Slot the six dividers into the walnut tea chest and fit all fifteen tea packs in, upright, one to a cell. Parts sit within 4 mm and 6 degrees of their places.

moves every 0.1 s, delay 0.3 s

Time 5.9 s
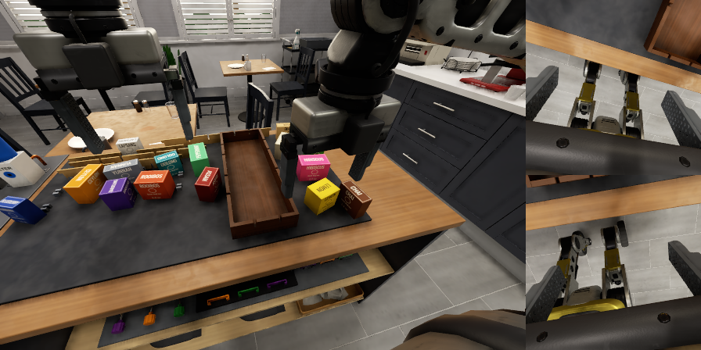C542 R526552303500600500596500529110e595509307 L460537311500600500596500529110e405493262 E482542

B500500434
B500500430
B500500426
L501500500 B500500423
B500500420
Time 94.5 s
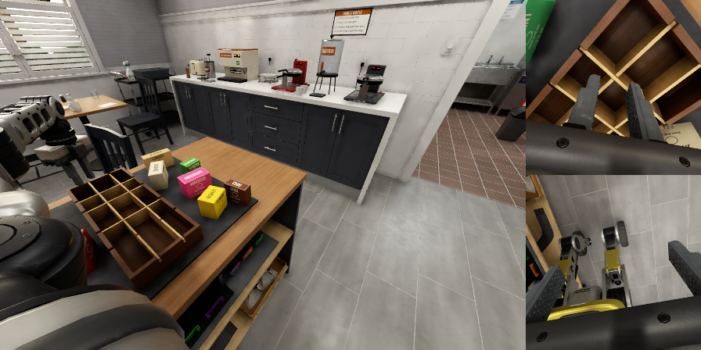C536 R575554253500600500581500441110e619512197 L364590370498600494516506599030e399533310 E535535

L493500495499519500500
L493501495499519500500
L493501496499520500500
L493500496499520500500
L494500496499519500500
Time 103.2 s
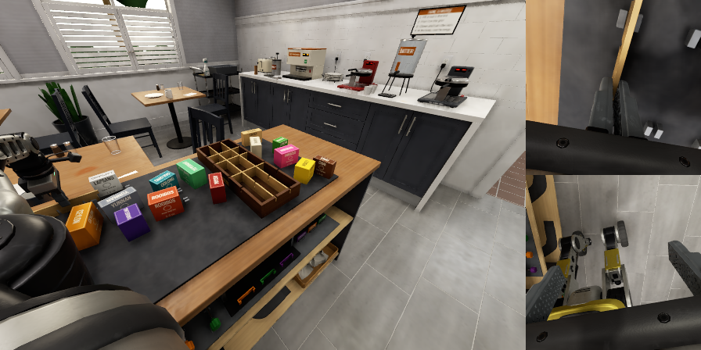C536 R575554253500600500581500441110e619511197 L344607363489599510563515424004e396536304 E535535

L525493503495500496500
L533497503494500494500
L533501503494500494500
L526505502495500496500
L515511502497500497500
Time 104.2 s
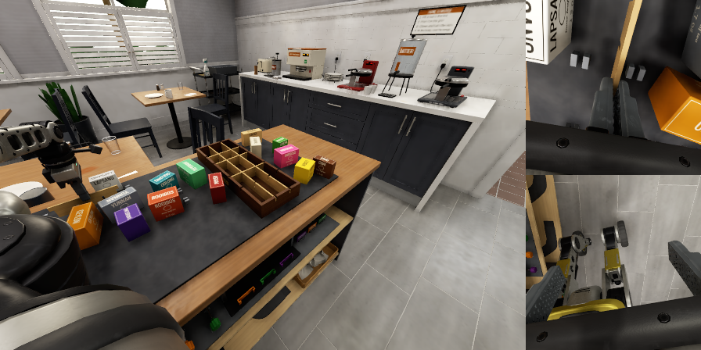C536 R575554253500600500581500441110e619511197 L361604365498600498564500423004e395533303 E535535

hold
L500501501499500501514
hold
hold
L499500499500500500500
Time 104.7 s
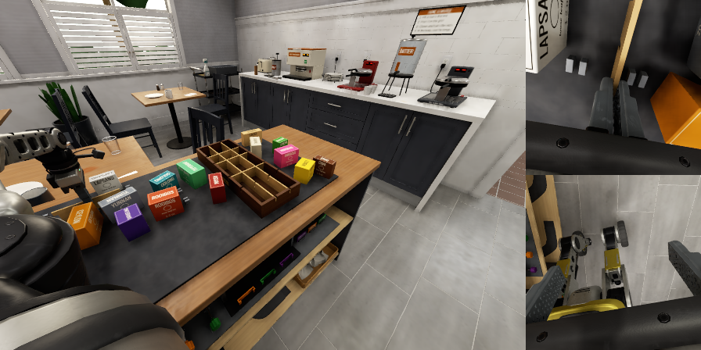C536 R575554253500600500581500441110e619511198 L361607365499600499564500423004e395534304 E535535

L500492499
L500477500
L500467500
L500464499
L503471500501500499505
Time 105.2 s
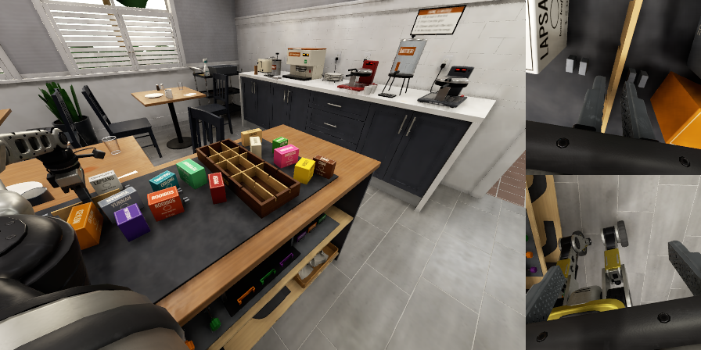C536 R575554253500600500581500441110e619511197 L361606365498600498564500423018e395534303 E535535

L507484500501500498500
L508494500501500498500
L505499500
hold
hold
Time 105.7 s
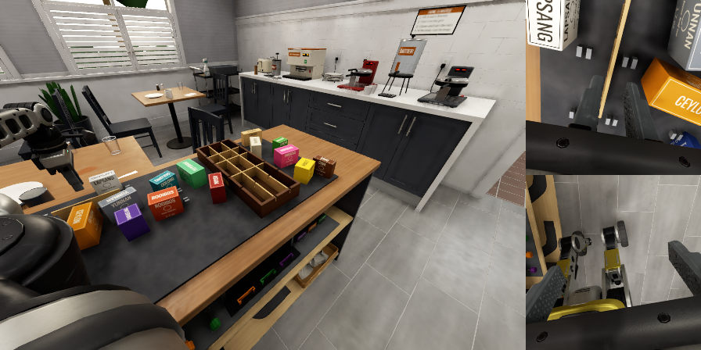C536 R575554253500600500581500441110e619511198 L363591365499600499564500423023e393531299 E535535

L500500500
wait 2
L495513500
L490527499
L492533500
L497532500
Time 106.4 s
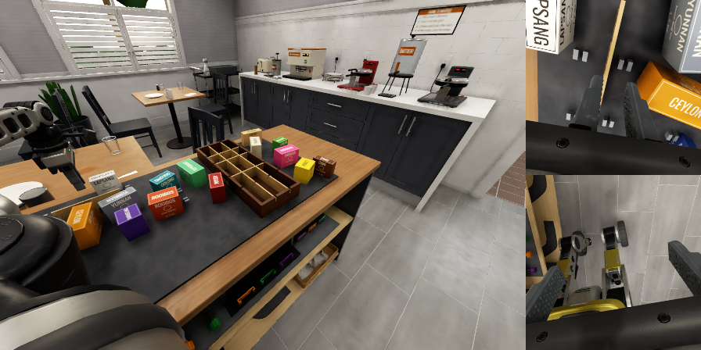C536 R575554253500600500581500441110e619511197 L364591365500600500564500423023e392531298 E535535

L500525500
L500518500
L499510500
hold
hold
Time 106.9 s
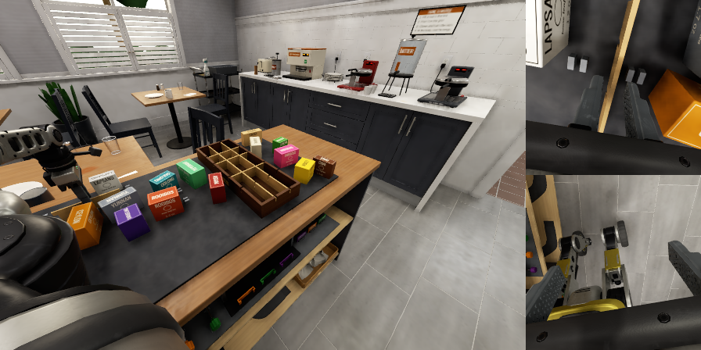C536 R575554253500600500581500441110e619511197 L361606365500600500564500423023e395534303 E535535

L500499500500500501491
hold
L500500500500500500494
hold
L501500500500500500497
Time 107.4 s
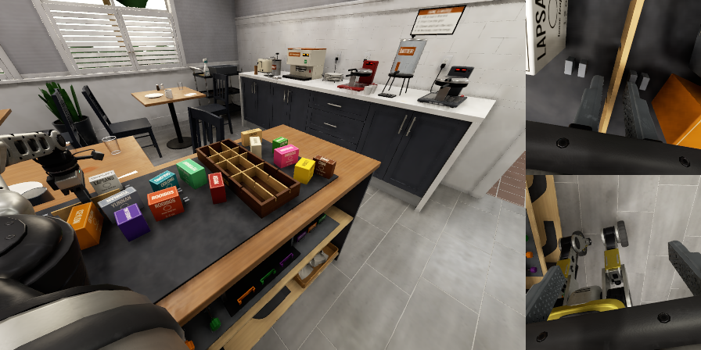C536 R575554253500600500581500441110e619511197 L361609365500600500564500423014e395534304 E535535

hold
L500500500
hold
hold
L500487500
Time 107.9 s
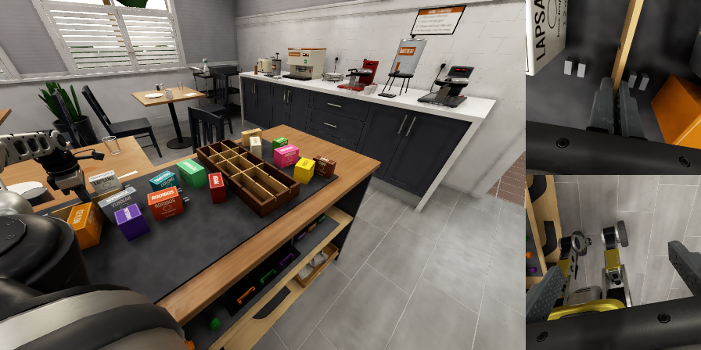C536 R575554253500600500581500441110e619511197 L361609365499600500564500423004e395534304 E535535

L500472500
L500459499
L503454500
L513457502
L526465505500500499500
L539479507
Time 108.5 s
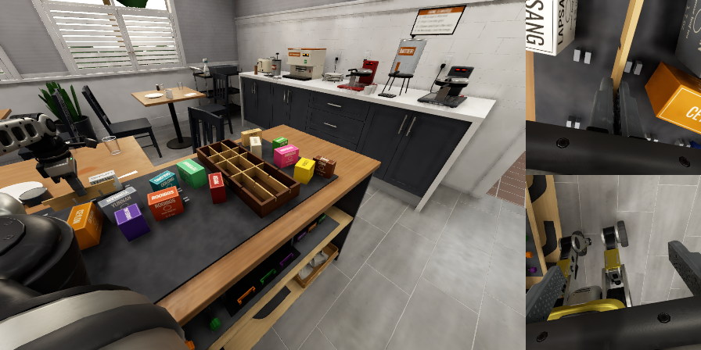C536 R575554253500600500581500441110e619511198 L361595365499600500564500423004e393532301 E535535

L549492509e498501495
L553498510e499505499
L553500510e502504504
L553501510
L553501509
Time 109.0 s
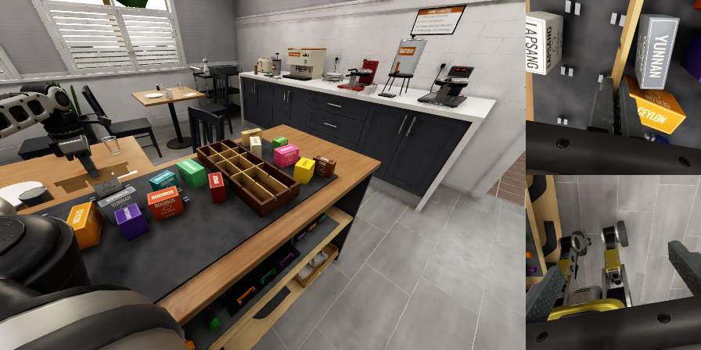C536 R575553253500600500581500441110e619511198 L380582368500600500564500423004e391529296 E535535

L554499510
L553500509
L552501509
L552500510501500499500
L553500510
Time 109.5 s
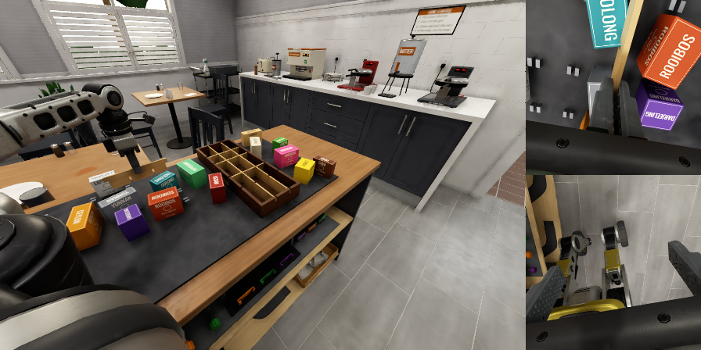C536 R575554253500600500581500441110e619512197 L410583373500600500564500423004e394531301 E535535

L553500510
L553500510
L552500510
L552500509500500499500
L552500509
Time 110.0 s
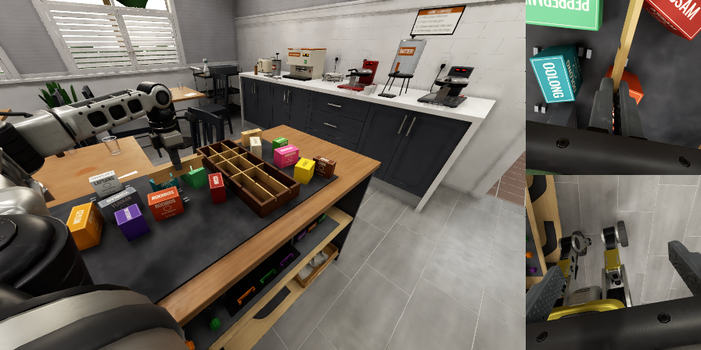C536 R575554253500600500581500441110e619512197 L439583377500600501564500423004e402534313 E535535

L552500510
L553500510
L553500510
L553500509e540499519
L552500509
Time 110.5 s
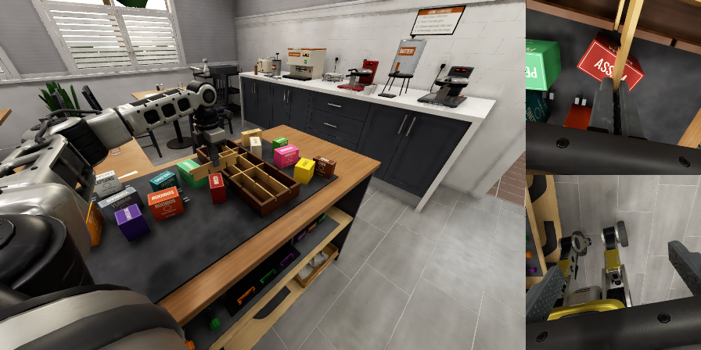C536 R575554253500600500581500441110e619512197 L467583382501600501564500423004e418537326 E535535

L550501510501499499500
L543509508
L532516506
L517520503
L505518501
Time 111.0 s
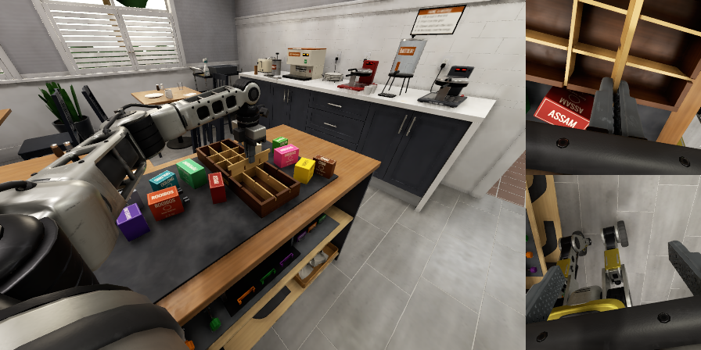C536 R575553253500600500581500441110e619511197 L496583387502600501564500423004e441537336 E535535

L500512500
hold
hold
hold
L499503500500502501500
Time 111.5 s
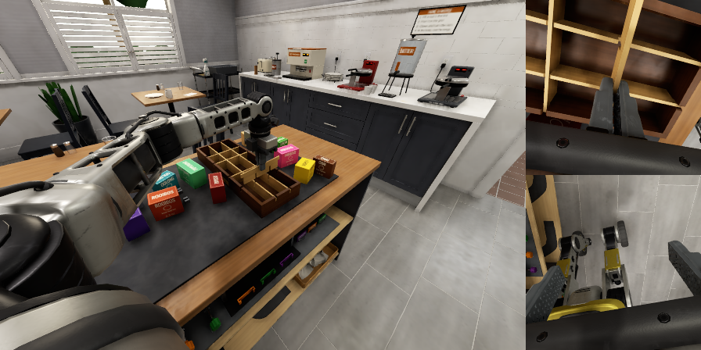C536 R575554253500600500581500441110e619511197 L502591388502600502564500424004e449541337 E535535

L499507500500503501500
L500509500
L500507500
L500505501
L499503501
L500503500
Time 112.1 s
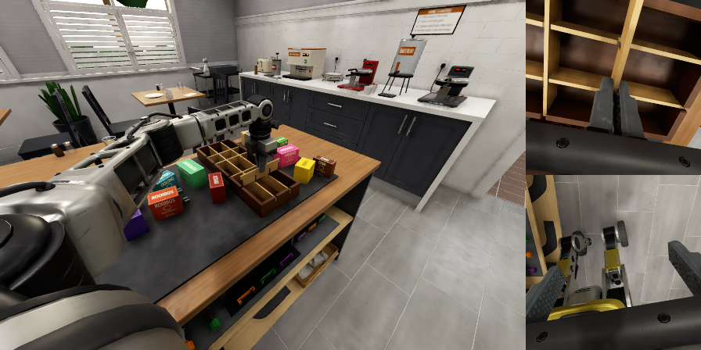C536 R575554253500600500581500441110e619511197 L502594388501600501562500422004e449542337 E535535

L501503498
L500503499500500499500
L499503500
L499505500501500499500
L500506500
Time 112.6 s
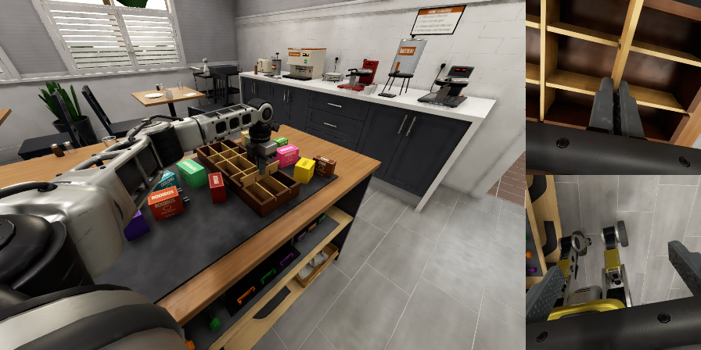C536 R575554253500600500581500441110e619511197 L502596388501600502563501422004e449543337 E535535

L500505500
L500504500
L499502499
L497501498
L498501498499500500500
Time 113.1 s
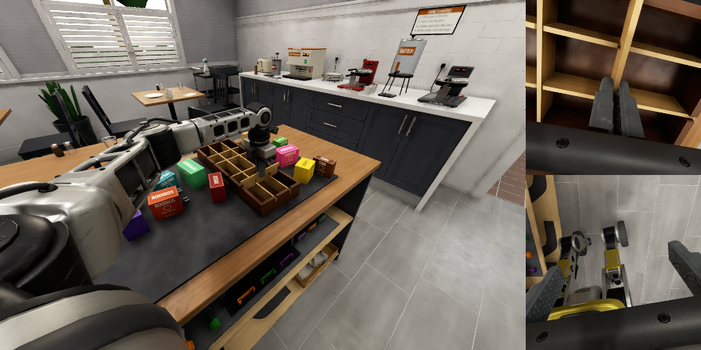C536 R575554253500600500581500441110e619511197 L502598388503600503563500422004e448544337 E535535

L499502499499500501500
L500503500498500503500
L500504500497500503500
L500504500
L500504501
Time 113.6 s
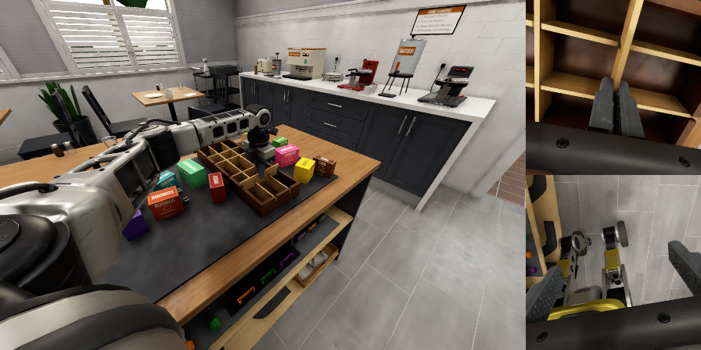C536 R575554253500600500581500441110e619511197 L501599388502600502562500422004e447544337 E535535

L500504501
L501503501
L501502500
L500501498
L500502499
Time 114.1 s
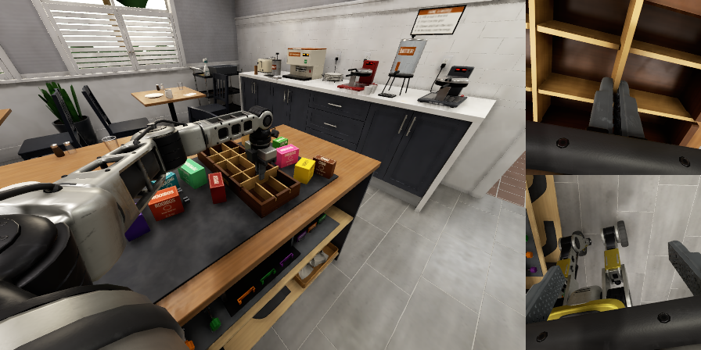C536 R575554253500600500581500441110e619511198 L501601388500600499562500422004e451545337 E535535

L500503500
L500507501
L500510500
L500509500
L500506500
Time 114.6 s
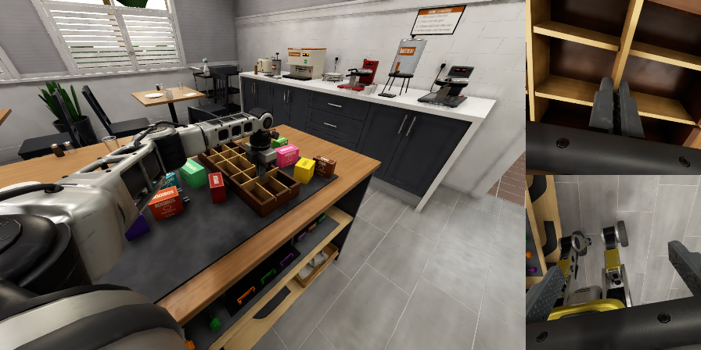C536 R575554253500600500581500441110e619511197 L502603388500600500562500422004e451545337 E535535

L500503500
hold
hold
L500500500500500500515
hold
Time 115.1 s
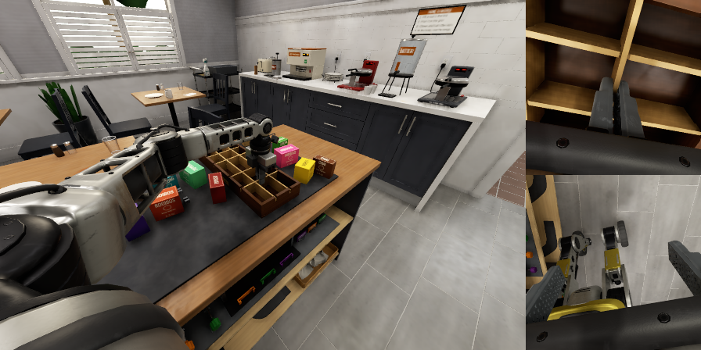C536 R575554253500600500581500441110e619511198 L502606388500600500562500422004e451547337 E535535

hold
hold
L500490500
L500472500
L494460500e491481501
L482461499501500501503
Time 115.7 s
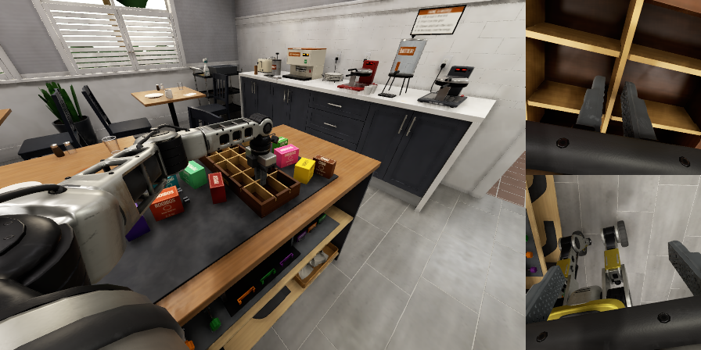C536 R575554253500600500581500441110e619511197 L502606388500600500562500422019e451547337 E535535

L466473499502500502508
L453488498502500502500
L446497498502499502505
L444501498502499502500
L445501498502500502505
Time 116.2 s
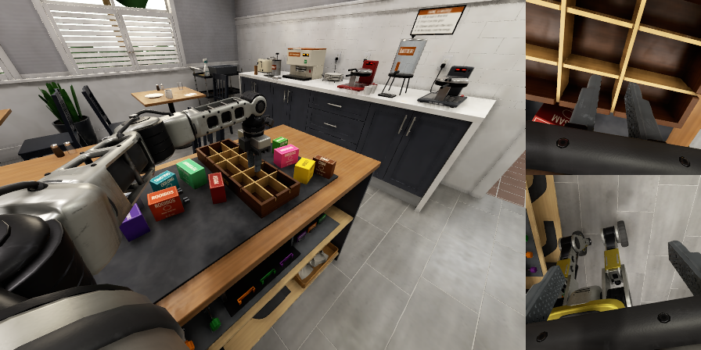C536 R575554253500600500581500441110e619511198 L494590388498600501562502422027e443540336 E535535

L445501497502500502500
L445501497502500502506
L445500498502499502500
L445500498503499502505
L445501498503500502500
